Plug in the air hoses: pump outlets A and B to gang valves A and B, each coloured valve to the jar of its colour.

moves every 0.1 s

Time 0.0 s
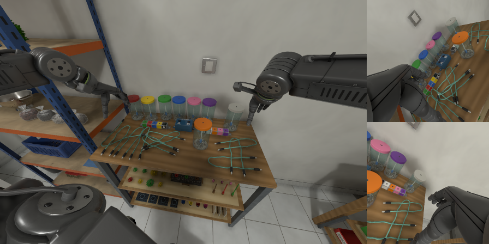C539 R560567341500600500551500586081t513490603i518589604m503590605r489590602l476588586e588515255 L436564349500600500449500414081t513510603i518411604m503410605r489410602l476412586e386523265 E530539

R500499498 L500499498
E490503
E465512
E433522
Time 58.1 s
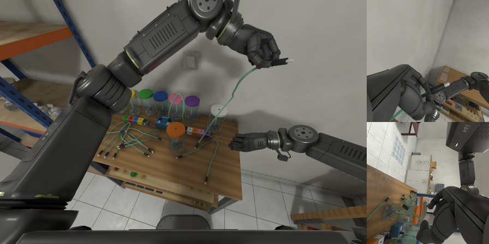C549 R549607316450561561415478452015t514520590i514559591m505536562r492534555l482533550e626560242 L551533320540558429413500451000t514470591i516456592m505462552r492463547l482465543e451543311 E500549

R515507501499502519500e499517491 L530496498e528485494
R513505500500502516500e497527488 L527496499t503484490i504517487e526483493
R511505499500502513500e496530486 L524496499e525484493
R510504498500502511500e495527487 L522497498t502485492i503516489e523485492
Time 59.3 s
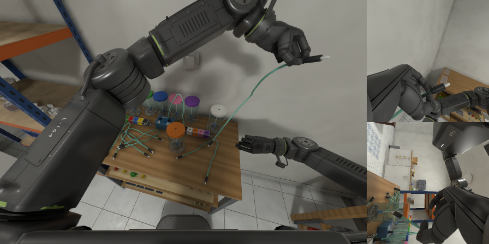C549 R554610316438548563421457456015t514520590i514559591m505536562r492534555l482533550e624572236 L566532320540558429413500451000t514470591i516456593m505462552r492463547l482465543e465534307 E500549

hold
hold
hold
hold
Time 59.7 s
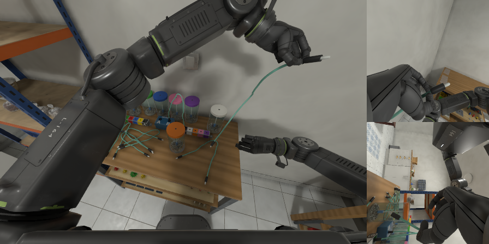C549 R554610316438548563421457456015t514520590i514559591m505536562r492534555l482533550e624572236 L566532320540558429413500451000t514470591i516456593m505462552r492463547l482465543e465534307 E500549

hold
hold
hold
hold
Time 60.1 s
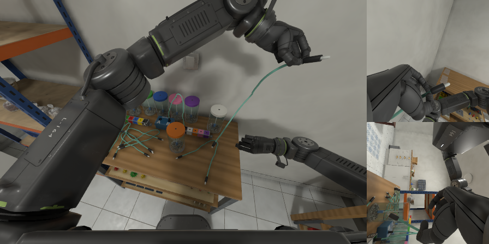C549 R554610316438548563421457456015t514520590i514559591m505536562r492534555l482533550e624572236 L566532320540558429413500451000t514470591i516456593m505462552r492463547l482465543e465534307 E500549

hold
hold
R498500499
R493504501500500501500
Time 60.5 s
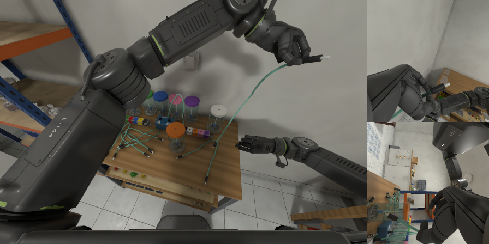C549 R554610316438547563421457456015t514520590i514559591m505536562r492534555l482533550e624572236 L566532320540558429413500451000t514470591i516456593m505462552r492463547l482465543e465534307 E500549

R487508504500500503500e490532500
R478514507500501504500e483548501
R472517510500501505500e476556503
R470516513500501505500e474553506
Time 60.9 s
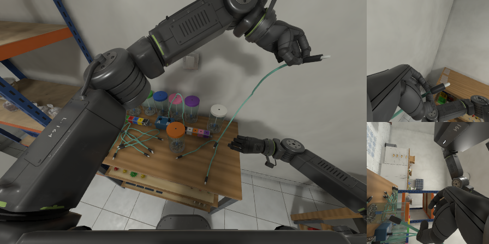C549 R547614320436544563424453456015t514520590i514559591m505536562r492534555l482533550e619585237 L566532320540558429413500451000t514470591i516456593m505462552r492463547l482465543e465534307 E500549

R473513514500501504500e474544509
R478509513e479533510
R484505511500501501500e483523509
R490502507
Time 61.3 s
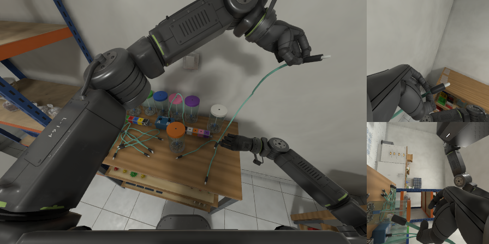C549 R540618324436542564425450457015t514520590i514559591m505536562r492534555l482533550e612598239 L566532320540558429413500451000t514470591i516456593m505462552r492463547l482465543e466534307 E500549

hold
R498500500
hold
hold
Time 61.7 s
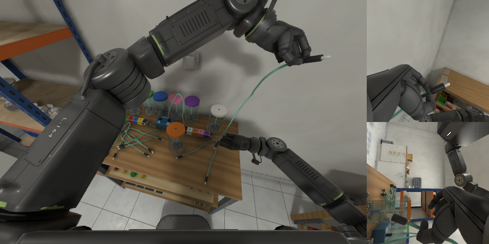C549 R540618325436542564425450457015t514520590i514559591m505536562r492534555l482533550e610600240 L566532320540558429413500451000t514470591i516456593m505462552r492463547l482465543e466534307 E500549

hold
R499514504501499494500t501505500i500495500
R499526508502498489500
R496525512502498490500i501495500
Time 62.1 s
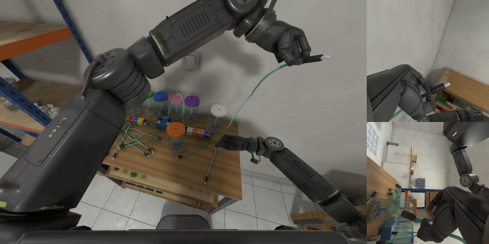C549 R540623327438546564422456455009t514523590i515555591m505536562r492534555l482533550e609600242 L566532320540558429413500451000t514470591i516456593m505462552r492463547l482465543e466534307 E500549

R493515513t500502500i500495500
R494505509i501495500
R496501504t500502500i501495500
Rt500503500i501495500
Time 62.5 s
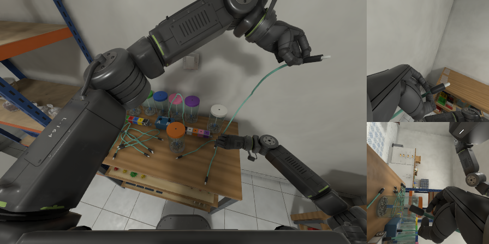C549 R538626330439547563421459455004t514526590i516549592m505536562r492534555l482533550e607602246 L566532320540558429413500451000t514470591i516456593m505462552r492463547l482465543e466534306 E500549

R499499499t500503500i500495500
Rt500503500i500495500
Rt500504500i500495500
Rt500504500i501495499
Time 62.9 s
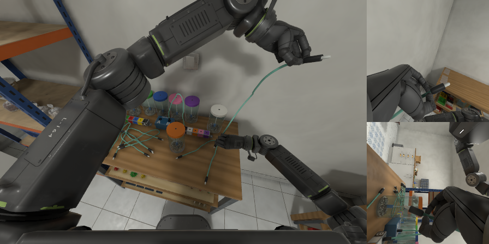C549 R538626330439548563421459455000t515528591i516545592m505536562r492534555l482533550e607602246 L566532320540558429413500451000t514470591i516456593m505462552r492463547l482465543e466534307 E500549

Rt500505499i501495498
Rt500506499i501494498
Rt500506497i501494496
Rt502516490i503485488m500500498r500500498l501500498
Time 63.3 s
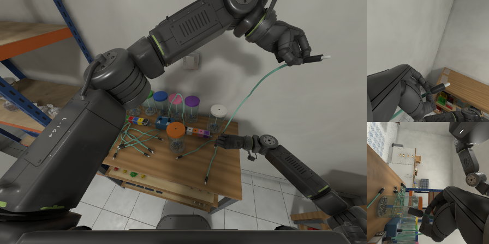C549 R538626330439548563421459455000t514529592i516544593m505536562r492534555l482533550e607602246 L566532320540558429413500451000t514470591i516456593m505462552r492463547l482465543e466534307 E500549

Rt504524483i506479480m500500497
Rt504525481i506477479r500500497l501500498
Rm500500497l501500498
Rr500500498
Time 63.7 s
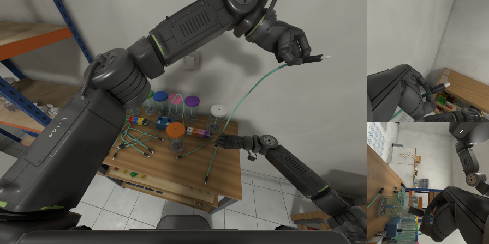C549 R538626330439548563421459455000t515530591i516544592m506536558r492534552l483533547e607602246 L566532320540558429413500451000t514470591i516456593m505462552r492463547l482465543e466534307 E500549

Rm500500497r500500498l500500498
Rr500500498l500500498
R501499499m500500497r500500498l500500498 L493500500
R505498498501501499500i506477479r500500498 L482501503502502502500e487493500
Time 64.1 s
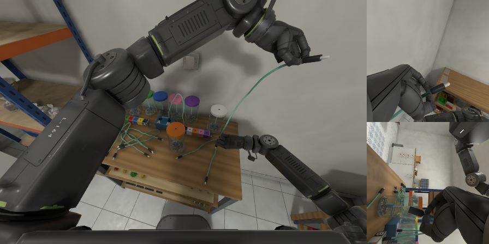C549 R539626330439548564421459455000t515530591i516544592m506536555r492533550l482533545e607602246 L565532320540558429413500451000t514470591i516456593m505462552r492463547l482465543e465534307 E500549

R510496498501503499500m500500498r500501498l500501498 L468506507505504503500e477488502
R513493500501504498500m500501498 L455513511508507506500e471491503
R514489503502506498500 L447522513511509507500t503482489i504518486e469499506
R514486507502507497500m500501499r499501499l500501499 L447530515514511509500t503479486i504520483e472505505
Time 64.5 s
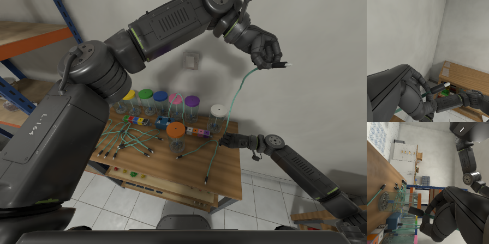C549 R543623331444548567418461458000t515530591i516544592m506537553r492534548l482534543e610600244 L550537325531567432409499458000t514470590i516456593m505462552r492463547l482465543e455531308 E500549

R512484511503507497500 L451538516516513510500t504477484i506522480e477509504
R510483514503507497500 L456544516517513510500t504475481i506524477e481510504
R508482516503508497500r500501499l500501500 L461548516518513509500t505473478i507525474e483511504
R506482517503508497500 L465550515519513509500t505472477i507526473
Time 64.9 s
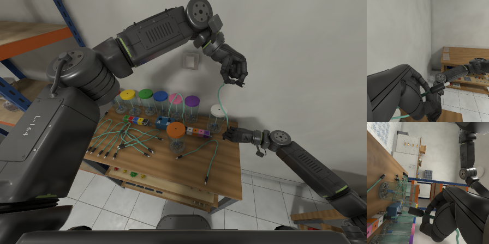C549 R547619335450548573414465464000t515530591i516544592m506538553r491535547l482535543e612596244 L537551331516580442405497469000t514469590i516456592m505462552r492463547l482465543e447534310 E500549

R505483518503508497500e504491509 L468551514519512508500
R503483519503508497500r500501500e503492511 L472551514520511508500t505473478
R502484520503509498500e502494512 L476551514521511507500
R501485521503509498500 L479551514521510506500
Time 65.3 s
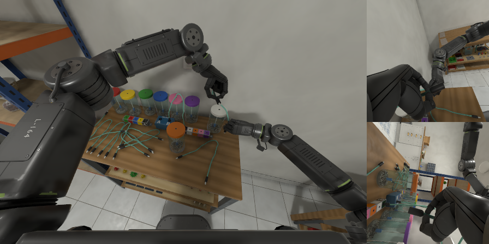C549 R549613344461547579409469473000t515530591i516544592m506538553r492536547l482535543e614593247 L526572337500593465402493483000t514468590i516455592m505462552r492463547l482465543e441539311 E500549

R501487521503508497500 L482550514522509505500
R500488521504508497500 L485549514522507505500
R499489522504508497500 L487547515523506504500
R498490522503508497500 L490546514523505503500
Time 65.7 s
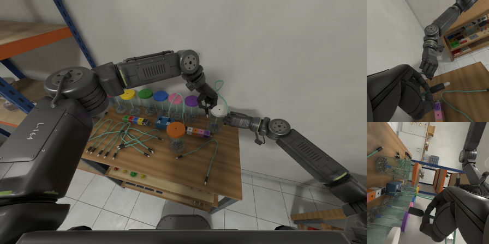C549 R550609352470545584406474480000t515530591i516544592m506538553r492536547l482535543e613592252 L521589344493599490401492490000t514468590i516455592m505462552r492463547l482465543e437544311 E500549

R498491522503508497500 L492544514524503503500
R498492521503508498500 L493542514524501503500
R499493520503508498500 L495540515524499503500
R498493520503507498500e497495516 L496537515524497502500
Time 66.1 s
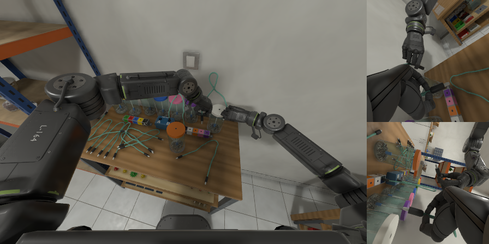C549 R550606360479543588403477489000t515530591i516544592m506538553r492536547l482535543e612591257 L519604351489598518401491488000t514468590i516455592m505462552r492463547l482465543e434548311 E500549

R498494520503507498500 L497535514523495502500
R498494519503507498500 L497533514523494502500
R498495518502507498500 L497531514522493502500
R498494517502506498500 L497528514522491503500
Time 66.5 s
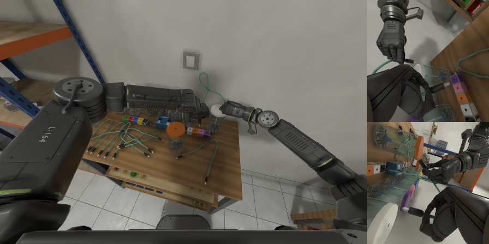C549 R550605367487541590402479496000t515530591i516544592m506538553r492536547l482535543e611589262 L518615357484589542403493479000t514468590i516455592m505462552r492463547l482465543e434550311 E500549

R499494517502505499500 L497526514521489503500
R499494517502505499500 L497525514521488504500
R499494516502505499500 L496523515521487504500
R499495515502505499500 L496522515520486504500
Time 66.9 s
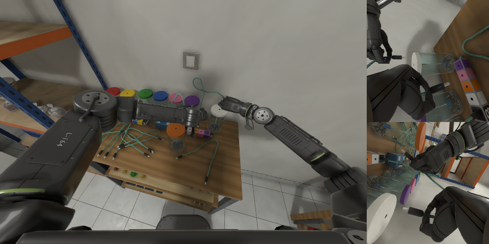C549 R551603373493539592402481501000t515530591i516544592m506538553r492536547l482535543e610588267 L517624363473576559407495464000t514468590i516455592m505462552r492463547l482465543e438560311 E500549

R499494514502505499500 L494521515520485505500e522528497
R498493513502504499500 L493521514519485506500e526526496
R498493513502504499500 L492521514518485507500e529525495
R498494512502504500500 L490521515518484507500
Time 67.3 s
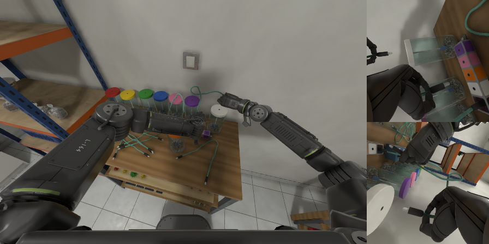C549 R551601378498537593402482506000t515530591i516544592m506538553r492536547l482535543e608588270 L515631368458560568414499448000t514468590i516455592m505462552r492463547l482465543e446569310 E500549

R499495512501504500500 L489520515517484507500
R499496510501504500500e494498510 L488518514515486507500e527532488
R499499509501503499500 L488517512511488506500e520532486
R499504507501503499500 L487517511508491504500e513531486
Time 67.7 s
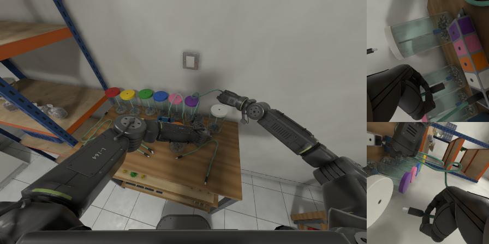C549 R551601382502536593402482509000t515530591i516544592m506538553r492536547l482535543e606587273 L511637373444545569423502436000t514468590i516455592m505462552r492463547l482465543e454579307 E500549

R499507504 L488515509e508524489
L491509505
R498502499 L495504502501499501500t505476481i507525477
Lt504480485i506522481m500500499r500500499l500500499
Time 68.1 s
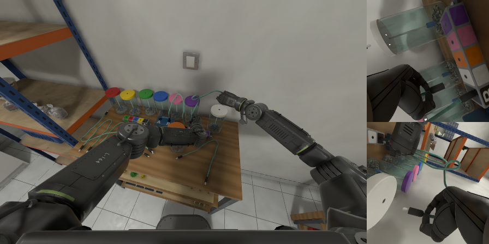C549 R551603384504536593402482511000t515530591i516544592m506538553r492536547l482535543e605588274 L508640376441542569425503434000t514468590i516455592m505462552r492463547l482465543e456585304 E500549

Lt503484489i505519486
Lt503486492i504516489
Lt502486492
Lm500500501l500500501
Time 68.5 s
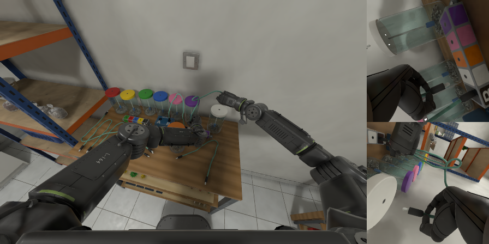C549 R551603384504536593402482511000t515530591i516544592m506538553r492536547l482535543e605588274 L508641376440542568425502433000t514469590i516456592m505462551r492463546l481465542e456585304 E500549

Lr500500501
R498498498
hold
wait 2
R498501498498500501500 L498503498500500499500
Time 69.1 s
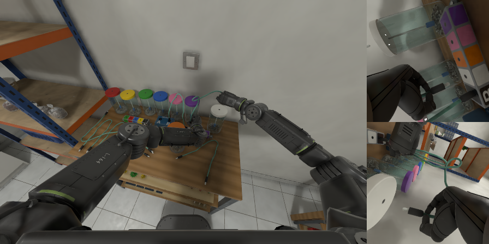C549 R551603383504536593402482511000t515530591i516544592m506538553r492536547l482535543e605588274 L508641376440542568425502433000t514469590i516456592m505462552r492463547l481465543e456585304 E500549

R498505499496500501500 L498508498e501510495
R499512499494500502500 L498514499500500499500e503517491
R499517499493500502500 L497518499500500499500e504520489
R499518499 L498517499e505518489
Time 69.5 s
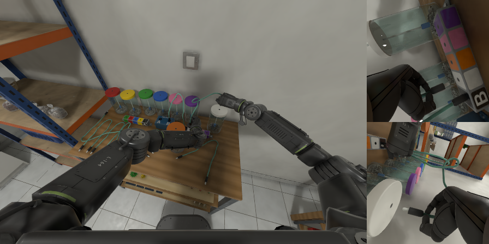C549 R551608384503542591403481512000t515530591i516544592m506538553r492536547l482535543e604589275 L508646376441543568426503433000t514469590i516456592m505462552r492463547l481465543e457589302 E500549

R499514499497500501500 L498513499e505514491
R499509499
hold
hold
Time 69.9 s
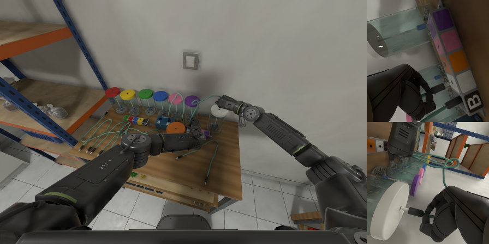C549 R551611384502544590403480512000t515530591i516544592m506538553r492536547l482535543e603590275 L508648376441543568425503433000t514469590i516456592m505462552r492463547l481465543e457593300 E500549

hold
R498499499 L499501498
R498501500 L499502497e502505496
R498503500 L499504497e503508494
R498505499 L499505498e503509494
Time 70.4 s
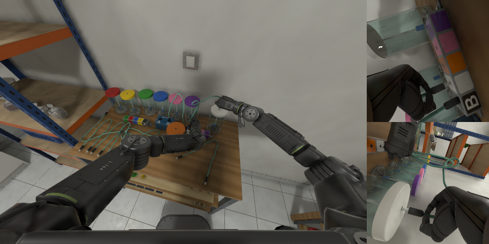C549 R551612384502544590403480512000t515530591i516544592m506538553r492536547l482535543e603591275 L508649375441543568425503433000t514469590i516456592m505462552r492463547l481465543e458594299 E500549

R499505499 L499506498e504508494
R499505498 L499506499e505507494
Rt504523483i506478481 Lt503484490i504517487e504505495
R498503499i506478480 Lt503481488i505519485
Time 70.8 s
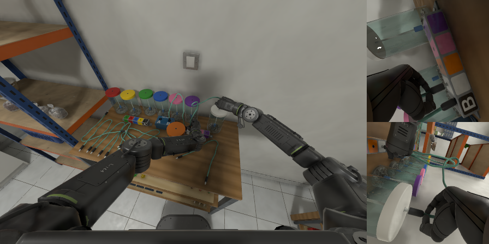C549 R551613384502543590403480512000t515530591i516544592m506538553r492536547l482535543e602592276 L508651376441543568425503433000t514469590i516456592m505462552r492463547l481465543e459596298 E500549

Rt504525482i506477479 Lt504478485i506521482
Lt504476483i506523479
Lt505474480i507525476
Lt506472477i508526473
